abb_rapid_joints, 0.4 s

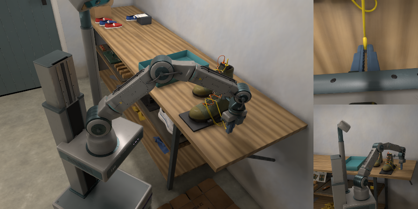R joints -38 42 -15 70 11 69 -124, 598 305 34, 0 1 -100, 55 84 1, 5. Torso joints 375. Base. Camera 645 -578 820, -35 70 -62, 88 48 4
MoveAbsJ [-37.7,41.5,-14.7,70.3,11.2,69.2,-124.2], vmax, fine, tool0;
g_MoveTo 5.1;
Set_torso [375.1];
Set_base [0.0,0.0,0.0];

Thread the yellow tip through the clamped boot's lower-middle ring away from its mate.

MoveAbsJ [-36.7,43.8,-14.2,70.2,11.2,67.6,-124.8], vmax, fine, tool0;
g_MoveTo 18.1;
